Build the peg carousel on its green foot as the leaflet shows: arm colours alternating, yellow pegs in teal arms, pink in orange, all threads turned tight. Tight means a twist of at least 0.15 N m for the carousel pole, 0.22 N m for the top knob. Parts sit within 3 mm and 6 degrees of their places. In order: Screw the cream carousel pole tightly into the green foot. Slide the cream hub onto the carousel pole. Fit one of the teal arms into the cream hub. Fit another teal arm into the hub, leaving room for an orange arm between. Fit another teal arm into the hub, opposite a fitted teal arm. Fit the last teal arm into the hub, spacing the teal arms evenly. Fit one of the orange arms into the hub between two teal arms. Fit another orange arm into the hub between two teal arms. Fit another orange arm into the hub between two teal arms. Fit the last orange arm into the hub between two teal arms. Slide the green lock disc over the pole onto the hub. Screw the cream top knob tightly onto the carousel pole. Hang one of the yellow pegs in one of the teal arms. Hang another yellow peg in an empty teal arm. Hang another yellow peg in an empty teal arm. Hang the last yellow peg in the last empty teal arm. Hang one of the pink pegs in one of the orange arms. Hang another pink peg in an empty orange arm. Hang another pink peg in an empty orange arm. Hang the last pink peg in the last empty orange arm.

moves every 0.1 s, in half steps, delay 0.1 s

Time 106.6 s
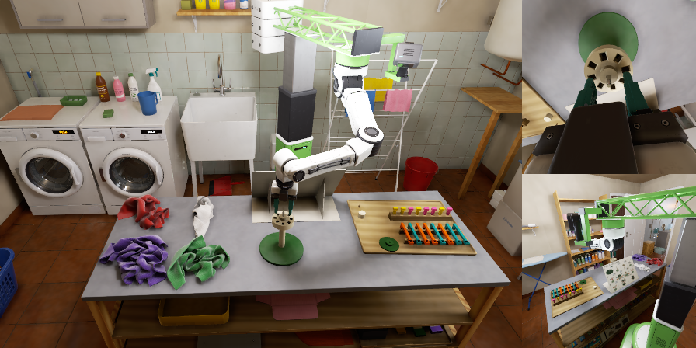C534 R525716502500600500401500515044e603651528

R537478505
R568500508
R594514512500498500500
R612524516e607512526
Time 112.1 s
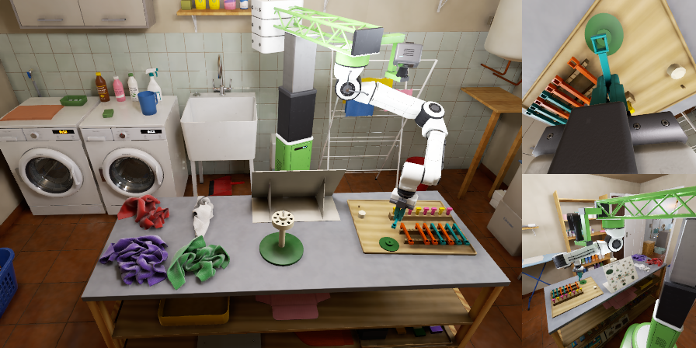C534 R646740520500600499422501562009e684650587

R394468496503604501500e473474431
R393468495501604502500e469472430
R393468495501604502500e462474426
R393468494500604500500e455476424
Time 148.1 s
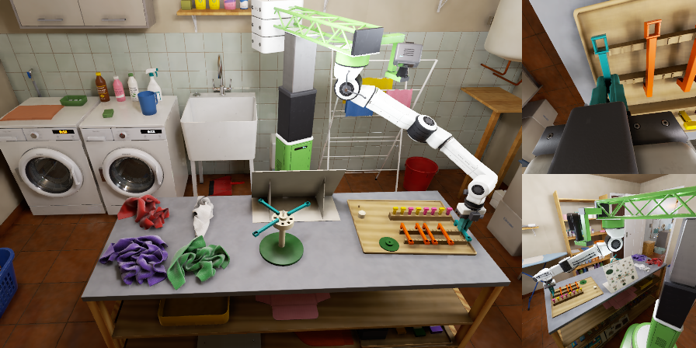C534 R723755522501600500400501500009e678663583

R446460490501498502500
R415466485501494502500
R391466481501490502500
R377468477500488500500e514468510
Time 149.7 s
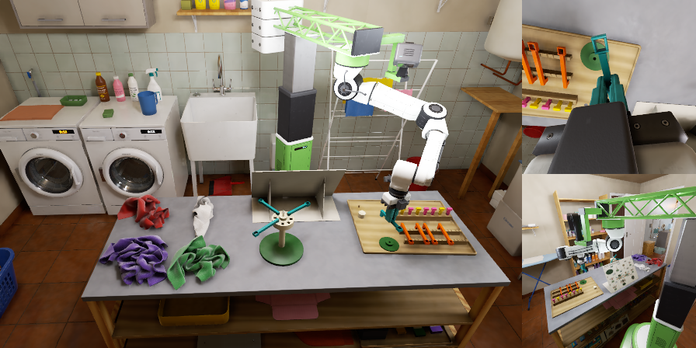C534 R630728504500600500407500464009e676644568

R372472476500484500500
R372472476498486501500e433500429
R374474475498486501500e424494428
R372474476500484500500e413492427
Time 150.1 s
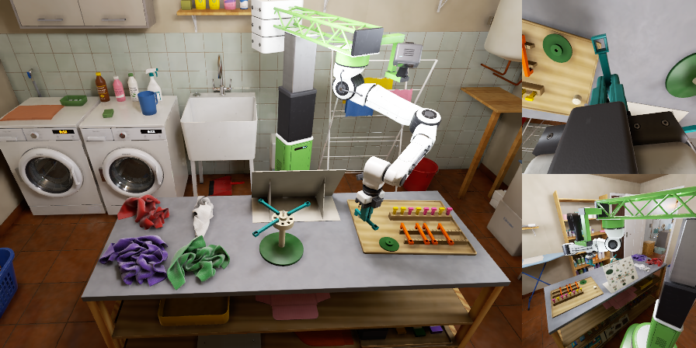C534 R602722499500600500411500454009e662644552

R372472476500484500500e409492433
R373472478500484500500e405494440
R372472476499484503500e401492446
R372474476498486501500
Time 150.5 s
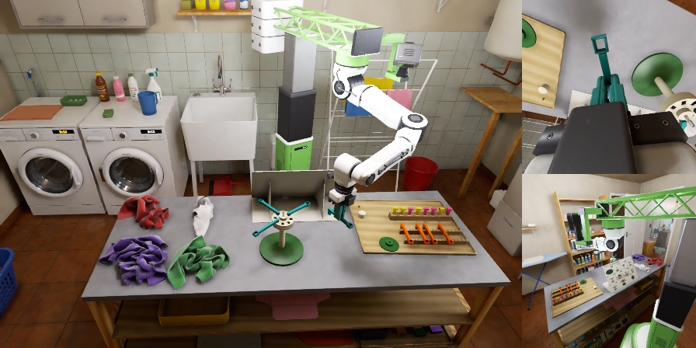C534 R575716494500600500418501443009e643642537

R375474477500488500500
R386482480500490500500
R402490483e409494479
R433504488498498501500
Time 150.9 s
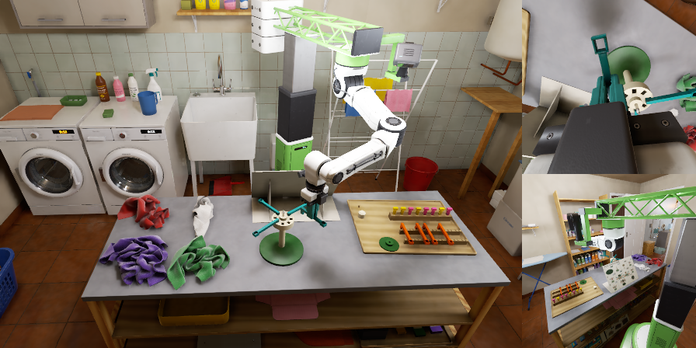C534 R551711489500600501423501436009e619642528

R462516491
R484530497
R496534499
R502522499
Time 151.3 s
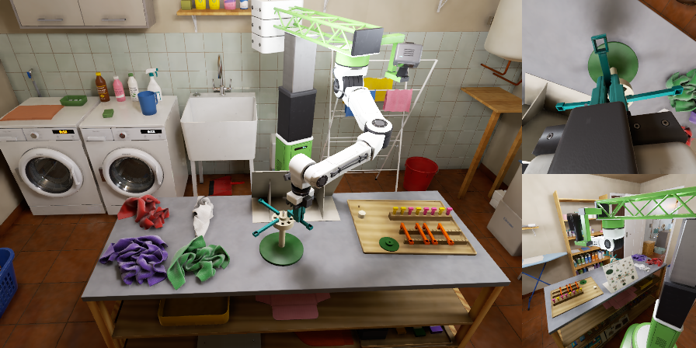C534 R538714487500600500424500435009e609643527

hold
hold
R500500500
R500504500
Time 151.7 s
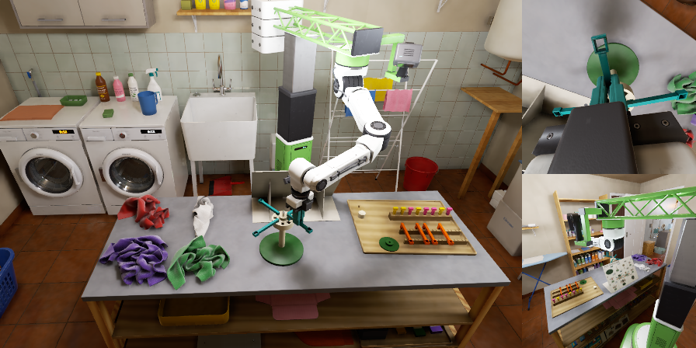C534 R538717487500600500424500435009e609645527

R499508498
R501508497
R502508499
R500510500
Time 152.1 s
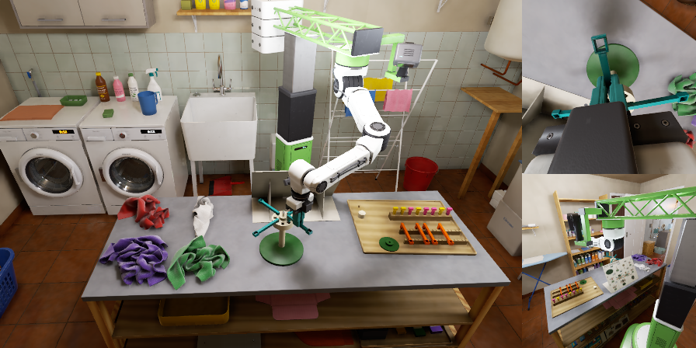C534 R538719486500600500424500435009e608646527

R500510500
R501508502
R501508502
R500510500
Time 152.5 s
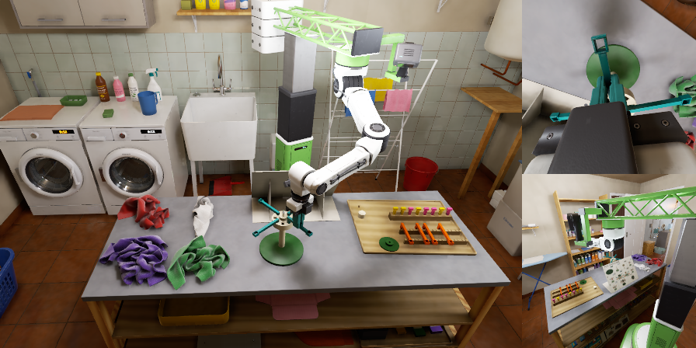C534 R538721486500600500424500435009e608647527

R500510500
R500510500
R500508500
R500508500
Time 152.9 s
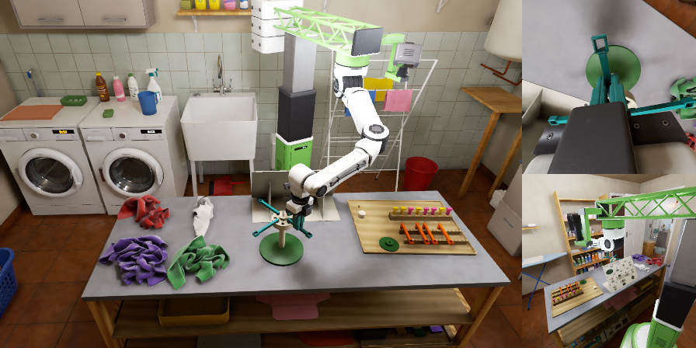C534 R538723486500600500424500435009e608648528

R500508500
hold
R500502500
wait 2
R500500500500498500515
hold
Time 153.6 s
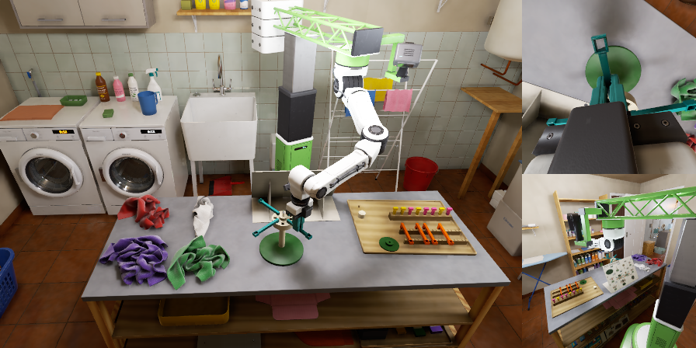C534 R538725486500600500424500435009e608649528

R500500500500500500500
hold
hold
hold
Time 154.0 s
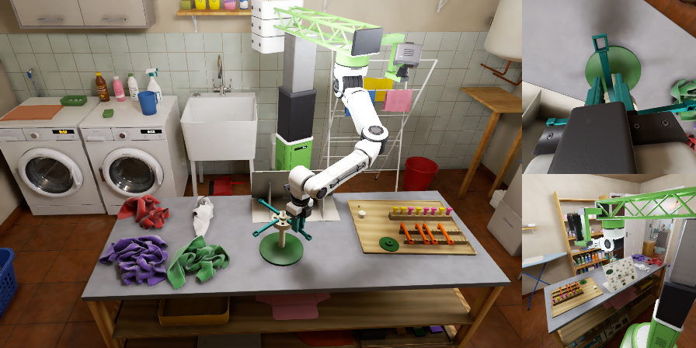C534 R538725486500600500424500435024e608650528

R499490503e501486497
R499472503
R507464502
R518470505
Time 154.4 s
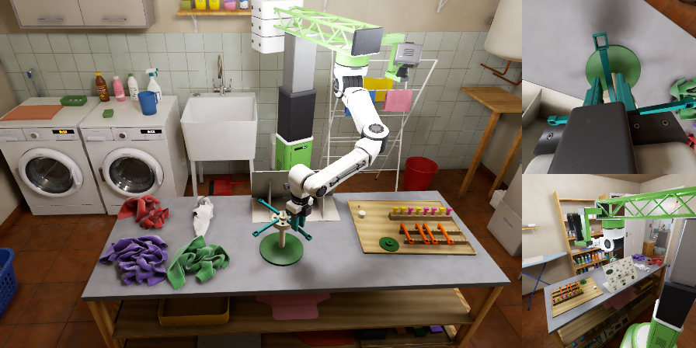C534 R538722486500600500424500435024e608647527

R541486510500502500500
R567500518500506500500
R593514527500512500500e591504521
R609522532500518500500e602506530
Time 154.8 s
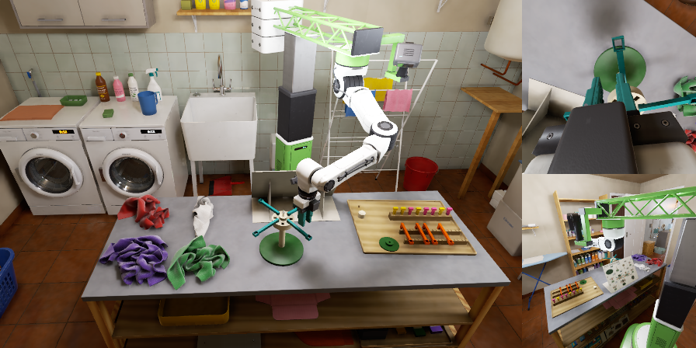C534 R544719488500600500424500436024e618646529

R616528534500520500500e605504538
R618532533502522499500e603506547
R618532533502522499500e597510553
R618532533502522499500e592510558
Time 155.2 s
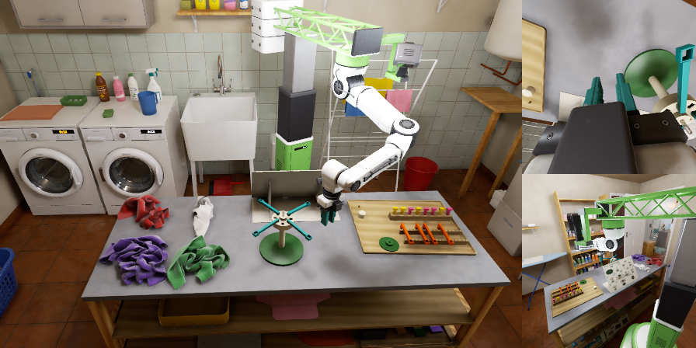C534 R571725496500600499414500448024e640647537

R618532533500520500500e587504562
R616532534500520500500e583504568
R617532536502522499500e575504570
R618532533502522499500e569502572
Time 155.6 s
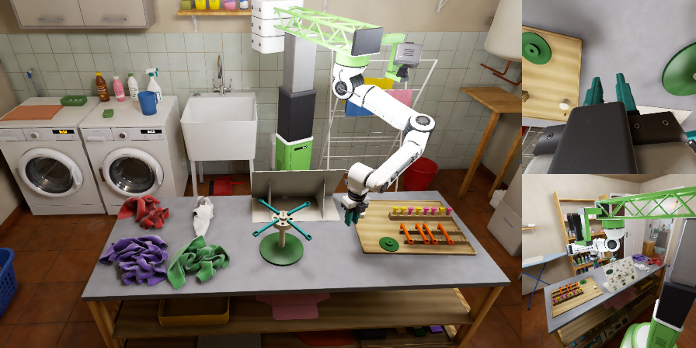C534 R597732503500600499407500462024e660648550

R618532533500522500500e564500574
R618532533500522500500e557498574
R618532533500522500500
R618532533499520498500
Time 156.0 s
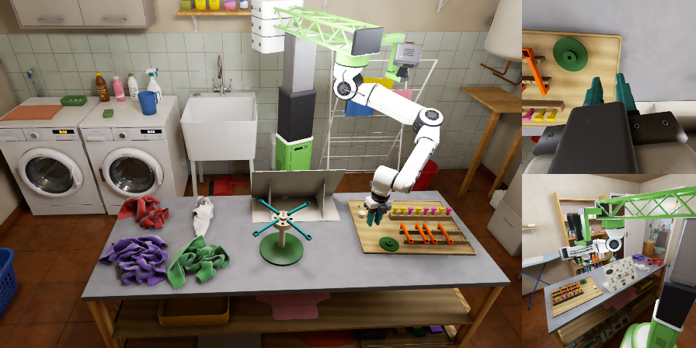C534 R622739510499600500402499479024e674648567

R618532533499520498500e537502570
R616534534500522500500e532500565
R608534530500518500500
R593534527500512500500
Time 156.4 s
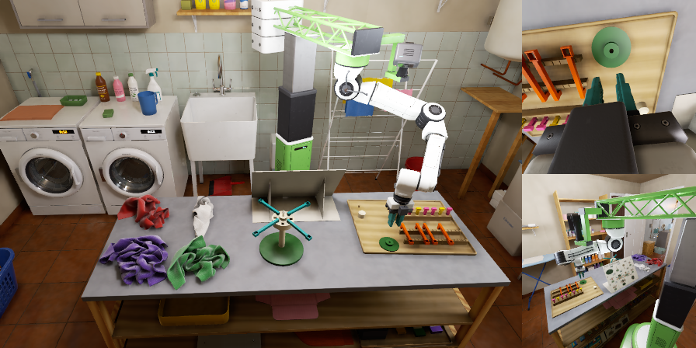C534 R648746517500600500400500494024e682649582

R565534519
R537530511
R516520503
hold
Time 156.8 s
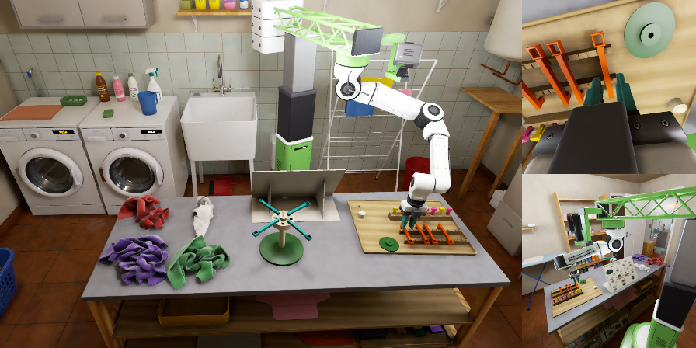C534 R663754522499600500400499500024e684653590

R500502500
hold
hold
R500516500
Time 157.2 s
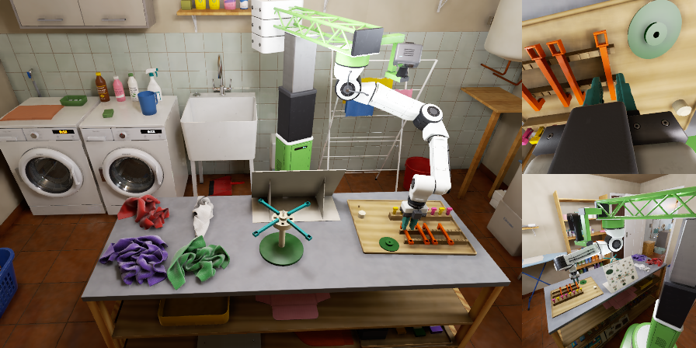C534 R663755522500600500400500500024e684654590

R500532500
R500532500e491518492
R500522500500500500476e494510494
R498512501e496504495
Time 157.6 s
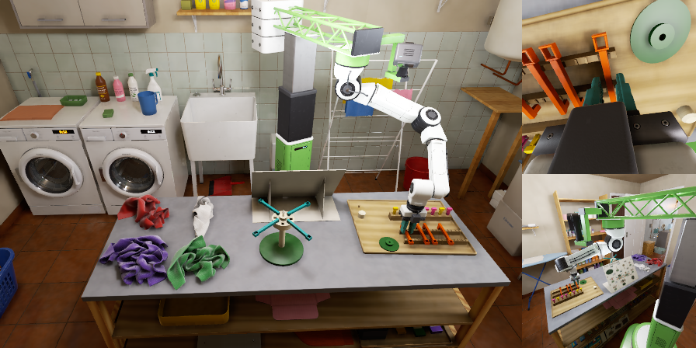C534 R663760522500600500400500500024e683658589

R498506501
hold
hold
hold
